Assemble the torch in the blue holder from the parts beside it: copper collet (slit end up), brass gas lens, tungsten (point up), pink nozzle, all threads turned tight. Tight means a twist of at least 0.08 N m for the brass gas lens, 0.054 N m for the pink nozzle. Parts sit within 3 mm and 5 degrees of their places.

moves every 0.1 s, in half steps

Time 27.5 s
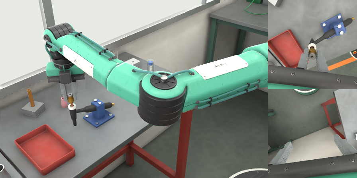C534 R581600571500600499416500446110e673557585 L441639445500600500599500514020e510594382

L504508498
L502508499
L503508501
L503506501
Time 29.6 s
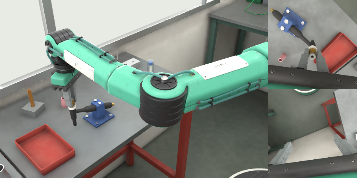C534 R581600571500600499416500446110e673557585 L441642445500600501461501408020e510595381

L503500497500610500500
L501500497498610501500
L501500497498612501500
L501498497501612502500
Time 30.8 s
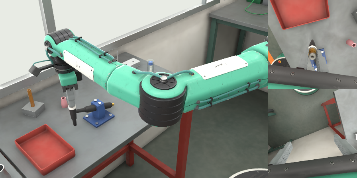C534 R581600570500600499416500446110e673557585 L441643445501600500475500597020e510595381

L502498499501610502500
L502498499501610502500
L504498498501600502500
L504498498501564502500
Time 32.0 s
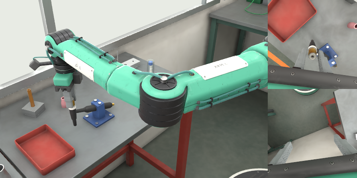C534 R581600570500600499416500446110e673557585 L441643445500600500500500600030e510595381

L502498499500390500500
L503498501499390498500
L504496500499390498500
L504496498500388500500
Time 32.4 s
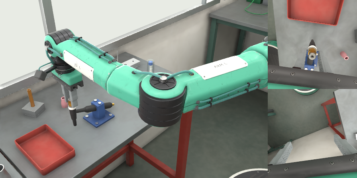C534 R581600571500600499416500446110e673557585 L441643445501600500425500567030e510595382

L504496498500388500500
L502498499500390500500
L502498499500390500500
L502496499499390498500
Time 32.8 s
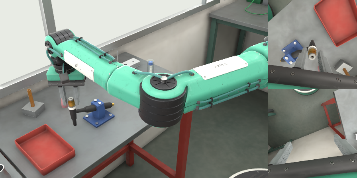C534 R581600571500600499416500446110e673557585 L441643445500600500401500488030e510595381

L503496501499390498500
L504498500500392500500
L504498498500390500500
L504496498500390500500
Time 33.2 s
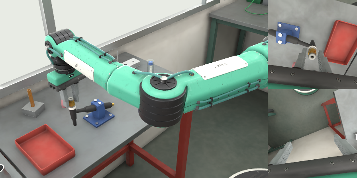C534 R581600570500600499416500446110e673557585 L441643445500600500442500419030e510595381

L502496499500390500500
L502498499500390500500
L502498499499388498500
L504496500500390500500
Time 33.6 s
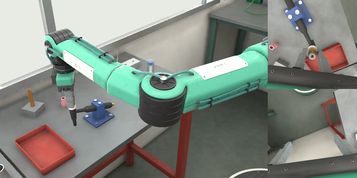C534 R581600570500600499416500446110e673557585 L441643445501600500511500401030e510595382

L504496500500390500500
L504496498500390500500
L502498499500390500500
L502498499500390500500
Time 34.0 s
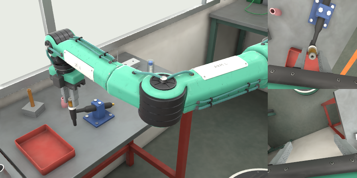C534 R581600570500600499416500446110e673557585 L441643445500600500581500441030e510595381

L502498499500390500500
L504496498500390500500
L504496498500398500500
L504496498500436500500
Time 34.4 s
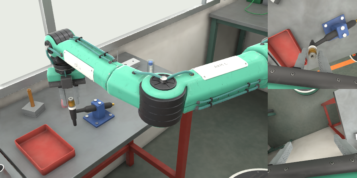C534 R581600570500600499416500446110e673557585 L441643445501600500598499518030e510595381

L503498501500476500500
hold
hold
L504496498500514500484
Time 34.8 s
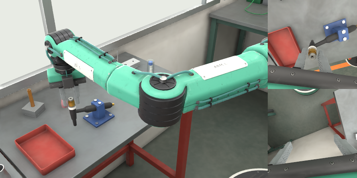C534 R581600571500600499416500446110e673557585 L441643445501600500596499527030e510595382

L504496498500532500500
L502498499501562502500
L502498499501588502500
L502498499500600500500
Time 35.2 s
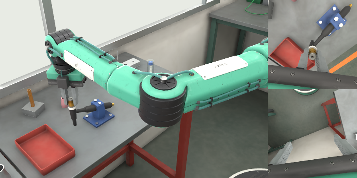C534 R581600570500600499416500446110e673557585 L441643445500600500597500476020e510595381

L502498499500602500493
L502498499501604502504
L502498499501602502500
L502498499500602500500
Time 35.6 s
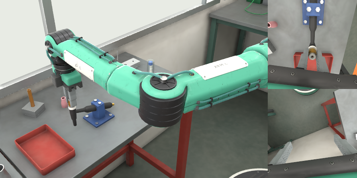C534 R581600570500600499416500446110e673557585 L441643445501600500552500415020e510595381

L502498499500602500500
L500498500501602502500
L500498500501602502500
L500498500501602502500
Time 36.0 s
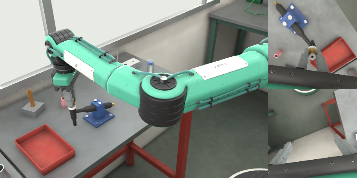C534 R581600570500600499416500446110e673557585 L441643445501600500477500403020e510595382

L500498500501602502500
L502498499501602502500
L502498499501598502500
L503498501500576500500
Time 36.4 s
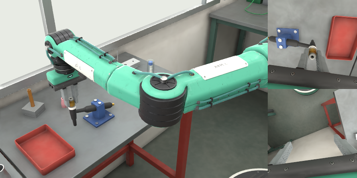C534 R581600570500600499416500446110e673557585 L441643445501600500418501443020e510595381

L503498501500548500500
L503496501500536500500
L503496501501534502500
L503496501501534502500
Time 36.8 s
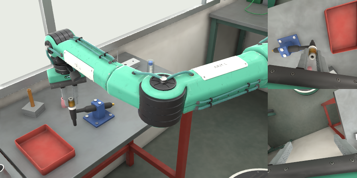C534 R581600570500600499416500446110e673557585 L441643445500600500405500469020e510595382

L503496501500538500500
L503498501500562500500
L503498501503588501500
L503498501503600501500
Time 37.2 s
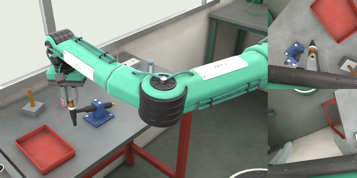C534 R581600570500600499416500446110e673557585 L441643445501600500402501521020e510595382

L503498501501598502500
L503496501500574500500
L503496501500548500500
L503496501501536502500
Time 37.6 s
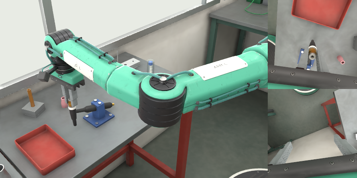C534 R581600570500600499416500446110e673557585 L441643445501600500422501563020e510595382

L503496501501534502500
L503498501501534502500
L503498501500538500500
L503498501500562500500
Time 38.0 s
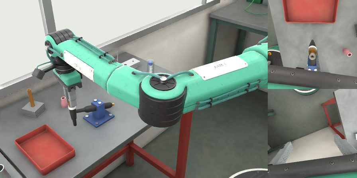C534 R581600570500600499416500446110e673557585 L441643445501600500448501585020e510595382

L503498501503588501500
L502498499503600501500
L502496499501600502500
L502496499501602502500
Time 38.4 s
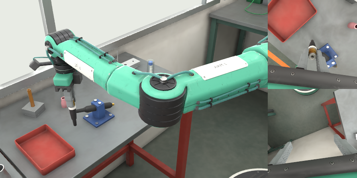C534 R581600571500600499416500446110e673557585 L441643445501600500520500598020e510595382

L502496499501596502500
L502496499500558500500
L502496499500522500500
hold
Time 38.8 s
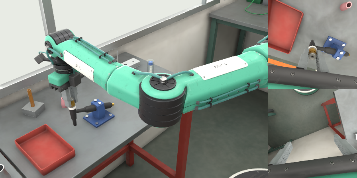C534 R581600570500600499416500446110e673557585 L441644445501600500554500584020e510595382

hold
L502496499501486502510
L502496499500468500509
L504498498500436500500
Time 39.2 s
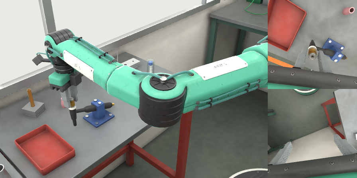C534 R581600570500600499416500446110e673557585 L441643445501600500544500590030e510595382

L504498500500404500500
L504496498500392500500
L502498499500390500500
L502498499500392500500
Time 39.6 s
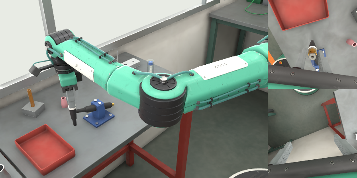C534 R581600570500600499416500446110e673557585 L441644445501600500458500591029e510595381

L503498501500392500500
L504496500500390500500
L504496498499388498500
L504496498499390498500
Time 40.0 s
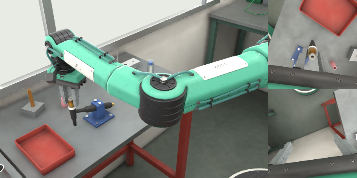C534 R581600570500600499416500446110e673557585 L441643445501600500405501530029e510595381

L503498501500390500500
L502498499500392500500
L504498498500390500500
L504496498500390500500
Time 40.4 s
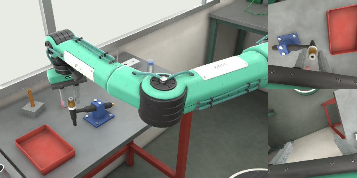C534 R581600570500600499416500446110e673557585 L441644445500600500413500450029e510595381

L502496499500390500500
L502498499499390498500
L504498500499392498500
L504496500500390500500
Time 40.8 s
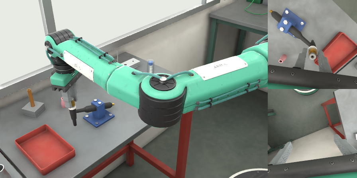C534 R581600571500600499416500446110e673557585 L441644445501600500469500405029e510595382

L504496498500390500500
L504496498500390500500
L502498499500388500500
L502498499500392500500
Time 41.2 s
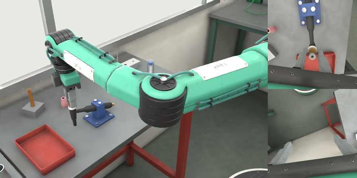C534 R581600570500600499416500446110e673557585 L441644445501600500559500419029e510595381

L502498499500390500500
L504496498500390500500
L504496498500390500500
L502496499500392500500
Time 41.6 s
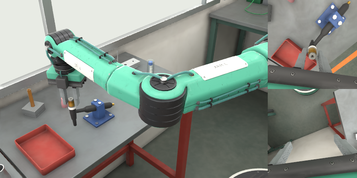C534 R581600570500600499416500446110e673557585 L441643445501600500599499490029e510595381

L503498501500398500500
L504498500500436500500
hold
hold
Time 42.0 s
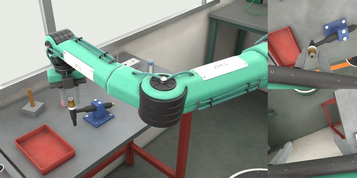C534 R581600570500600499416500446110e673557585 L441644445501600500596499528029e510595381

L502498499500500500500
hold
L502496499500502500485
L502496499500514500500
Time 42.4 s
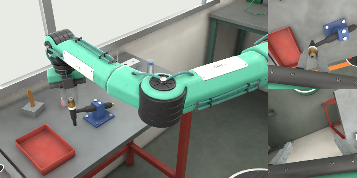C534 R581600571500600499416500446110e673557585 L441644445501600500597499526020e510595382

L502496499501532502500
L502496499501564502500
L502498499501594502500
L502498499501608502493
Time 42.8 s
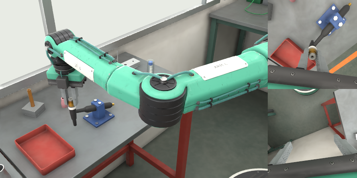C534 R581600570500600499416500446110e673557585 L441644445501600500596499472020e510595381

L502498499501610502504
L500498500500610500500
L500498500501612502500
L500498500501610502500
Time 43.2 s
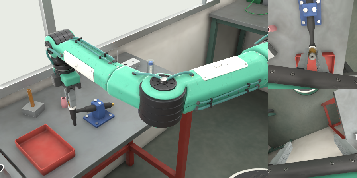C534 R581600570500600499416500446110e673557585 L441644445501600500544500410020e510595382

L500496500501608502500
L500496500501610502500
L500498500501604502500
L500496500501578502500
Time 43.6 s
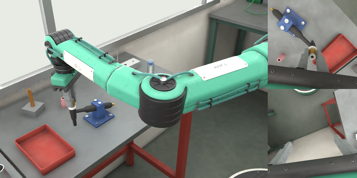C534 R581600570500600499416500446110e673557585 L441644445501600500467500406020e510595382

L500496500501552502500
L500496500501538502500
L500496500501536502500
L500496500501536502500
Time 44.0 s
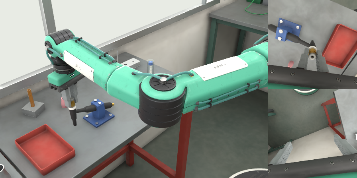C534 R581600570500600499416500446110e673557585 L441644445501600500443500418020e510596382

L500496500503542501500
L501496502503568501500
L501496502501594502500
L501496502501606502500
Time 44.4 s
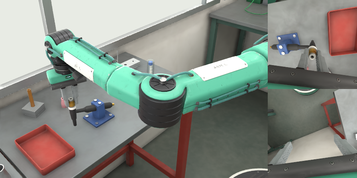C534 R581600570500600499416500446110e673557585 L441644445501600500406501465020e510596382

L501496502503610501500
L501496502503610501500
L503496501501608502500
L503496501501610502500
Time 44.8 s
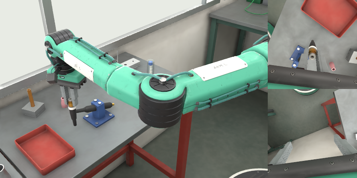C534 R581600570500600499416500446110e673557585 L441644445501600500407501536020e510596382

L503496501503612501500
L503496501503610501500
L503496501503608501500
L503496501501608502500
